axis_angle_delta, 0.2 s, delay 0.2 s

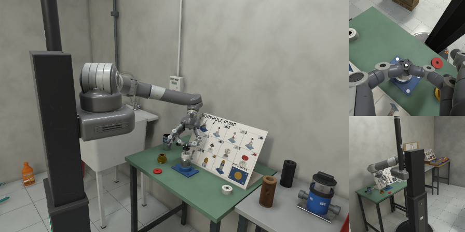R 502 50 145, -52 -48 -71, -73 68 7, 8, tips 0 -18 158, 30 94 176, 0 13 160, -30 94 176. Base. Camera -174 -838 659, 53 79 -30, 84 -55 4

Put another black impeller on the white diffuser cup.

position: 0.0 0.0 -2.7; rotation: 0.59 -0.57 0.57 0.1; gripper: 0.0; thumb: 0.0 0.4 -0.2; index: 0.0 0.0 0.0; middle: 0.0 -0.6 -0.3
